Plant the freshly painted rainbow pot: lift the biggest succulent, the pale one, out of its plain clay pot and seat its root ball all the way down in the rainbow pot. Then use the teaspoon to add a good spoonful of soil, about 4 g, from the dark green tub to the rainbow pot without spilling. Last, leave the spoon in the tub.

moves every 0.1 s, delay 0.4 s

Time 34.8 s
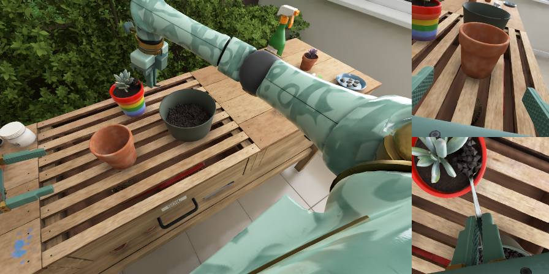C553 R454595377479597509541500591007e528558338 L405600305578528556558501418110e387580205

R499496502518492488500
R500495501518491487500
R501494501518490486500
R500494501518490486500
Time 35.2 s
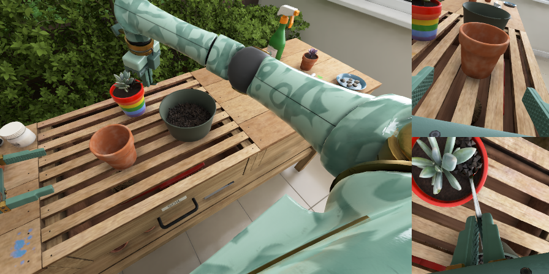C553 R452595378489597520537486592007e522555337 L405600305578527556558501418110e387580205

R500494502518490486500
R500493502517490486500
R500493501517489486500
R501493501517489486500
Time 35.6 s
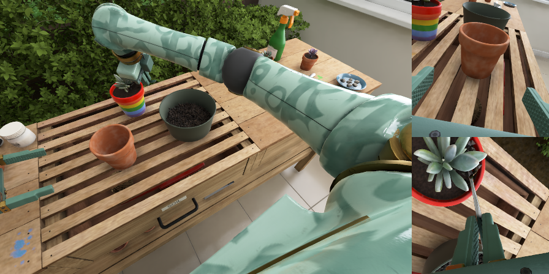C553 R451593379502589545518456588007e519555335 L405600305578527556558501418110e387580205

R502493501517488486500
R502492501517487486500
R502492500516488487500
R502492500514489488500
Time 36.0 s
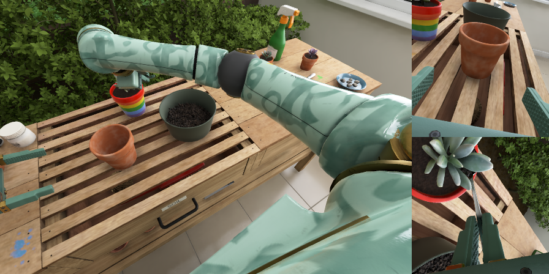C553 R451590380511570570490430571007e517556334 L405600305578527556558501418110e387580205

R502493500512490490500
R501495499509493493500
R501497499505496496500
R501498500502498498500
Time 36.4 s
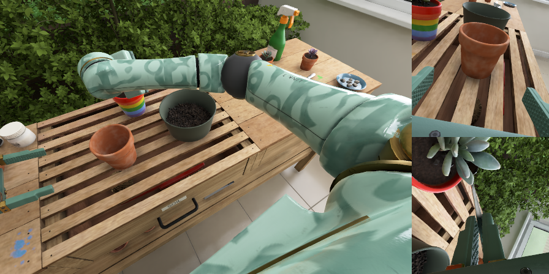C553 R452587380509551586466421550007e519557335 L405600305578527556558501418110e387580205

R500499500501500499500
hold
hold
hold
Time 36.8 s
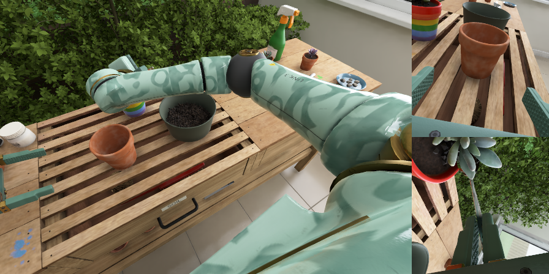C553 R452585380504538592452420535007e522557336 L405600305578527556558501418110e387580205

hold
R501499499
R502498499
hold
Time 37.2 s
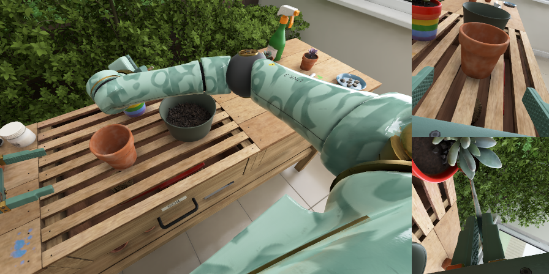C553 R452585380504537593451420534007e521557336 L405600305578527556558501418110e387580205

hold
hold
hold
hold
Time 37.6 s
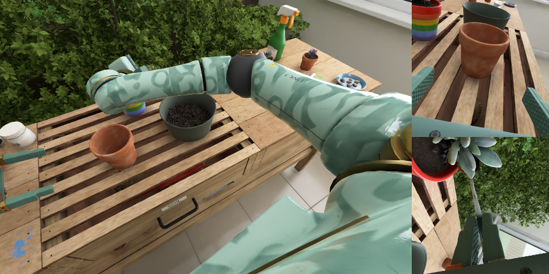C553 R452585380504537593451420534007e522557336 L405600305578527556558501418110e387580205

R501500499498501502500
R501501499496503504500
R502501499492506507500
R504502498489509510500e498498500
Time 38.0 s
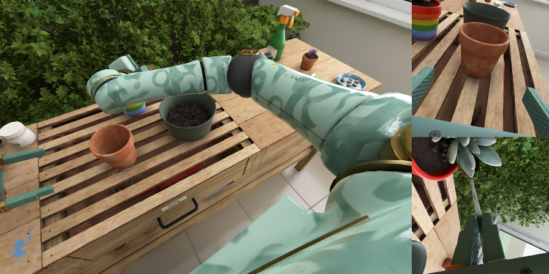C553 R452585380504537593451420534007e522557336 L405600305578527556558501418110e387580205

R505503496486512513500
R506504496483513515500
R508504495482513516500
R510503494482513516500
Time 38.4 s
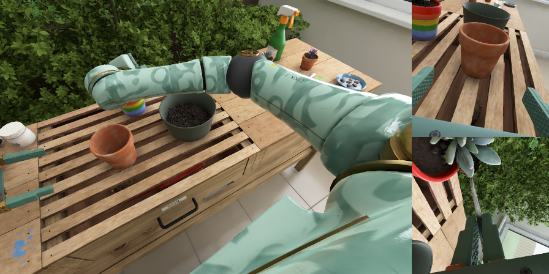C553 R453585380506544590458420542007e521557336 L405600305578527556558501418110e387580205

R512502493482512515500
R515501492481512515500
R518500490480512515500
R519499489480511515500
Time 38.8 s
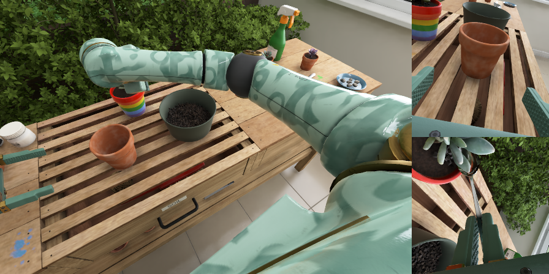C553 R456587378510569572489429569007e523558336 L405600305578527556558501418110e387580205

R520497489479510514500
R522496488478510513500
R525496486479510511500
R528496484481508510500
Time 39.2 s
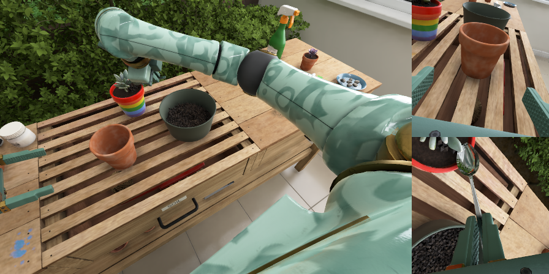C553 R463588374503588548517452586007e532558339 L405600305578527556558501418110e387580205

R531499481486506509500
R534502480491504507500
R534509480496502505500
R532515481500501505500
